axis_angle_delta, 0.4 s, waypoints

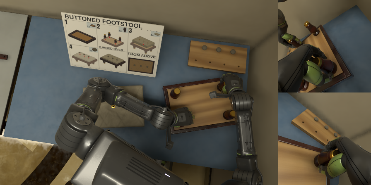R 543 -141 72, -2 0 -100, 91 42 -2, 33, tips 14 24 124, 22 71 126, 4 73 125, -13 65 121, -28 68 109. L 295 -65 79, 0 2 -100, -67 74 1, 42, tips 19 -21 124, 20 -80 126, 3 -77 126, -12 -70 122, -28 -73 110. Base. Camera 130 47 1236, 15 10 -98, 55 -83 0

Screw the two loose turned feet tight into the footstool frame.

right position: 0.1 -0.2 0.2; rotation: -0.02 -0.02 -1.00 13.7; gripper: 1.8; thumb: 0.3 3.5 -1.3; index: -0.2 -2.3 -0.7; middle: 0.1 -1.4 -0.4; ring: 0.0 0.0 0.0; little: 0.0 0.0 0.0
left position: 0.0 -0.1 0.0; rotation: -0.28 -0.05 -0.96 0.1; gripper: 5.9; thumb: -0.3 1.1 0.0; index: 0.1 -0.3 -0.1; middle: 0.2 -0.7 -0.1; ring: 0.0 -1.3 0.0; little: 0.0 -1.4 0.0
base: 0.0 -0.1 0.0
